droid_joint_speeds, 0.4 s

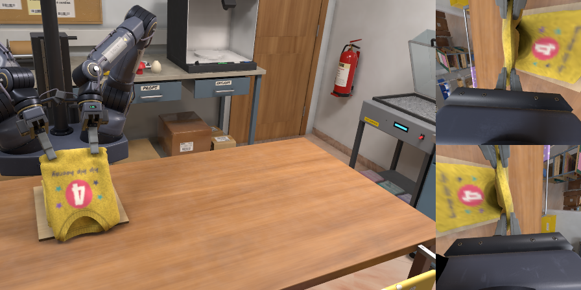R joints -23 20 -4 103 -29 25 -59, 551 -76 185, 60 25 -76, 78 0 62, 7. L joints -16 27 19 100 -62 43 -24, 545 34 182, 62 -8 -78, -79 0 -62, 7. Torso joints 502. Base. Camera 1555 -119 672, -80 42 -42, 44 90 7

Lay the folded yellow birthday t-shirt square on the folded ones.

[-0.12, -0.04, -0.11, 0.15, -0.15, -0.12, 0.17, 0.94, -0.06, -0.05, -0.06, 0.16, -0.17, -0.08, 0.22, 0.94, 0.000, 0.000, 0.000, 0.000]
